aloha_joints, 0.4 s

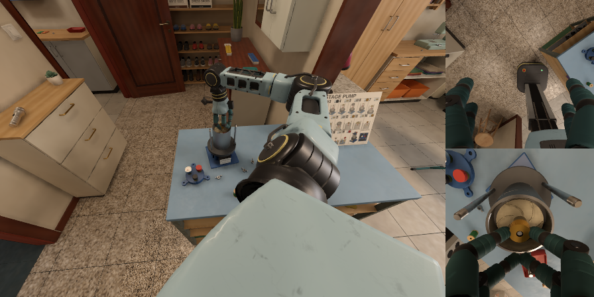R joints 30 86 -34 93 86 -97 86, 378 -513 235, -17 -2 -99, 17 -99 -1, 20, tips 19 -18 131, 19 18 131, -19 6 127, -19 -6 127. L joints 154 30 -128 82 -40 101 -51, 440 182 560, 0 0 -100, 0 -100 0, 112, tips 19 66 131, 19 -66 131, -19 -66 131, -19 66 131. Torso joints 801. Base. Head -57 50. Camera 96 -66 697, 35 -54 -77, -83 -55 0
[2.680, 0.522, -2.227, 1.438, -0.690, 1.755, -0.895, 1.00, 0.019, 0.066, 0.131, 0.019, -0.066, 0.131, -0.019, -0.066, 0.131, -0.019, 0.066, 0.131, 0.530, 1.501, -0.587, 1.630, 1.499, -1.688, 1.496, 0.18, 0.019, -0.018, 0.131, 0.019, 0.018, 0.131, -0.019, 0.006, 0.127, -0.019, -0.006, 0.127, 0.801, 0.000, 0.000, 0.000, -0.988, 0.870]

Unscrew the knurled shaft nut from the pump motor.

[2.679, 0.522, -2.227, 1.437, -0.690, 1.755, -0.895, 1.00, 0.019, 0.066, 0.131, 0.019, -0.066, 0.131, -0.019, -0.066, 0.131, -0.019, 0.066, 0.131, 0.489, 1.597, -0.613, 1.746, 1.416, -1.514, 0.430, 0.05, 0.019, -0.006, 0.126, 0.019, 0.002, 0.125, -0.019, 0.002, 0.125, -0.019, -0.001, 0.125, 0.801, 0.000, 0.000, 0.000, -0.988, 0.870]
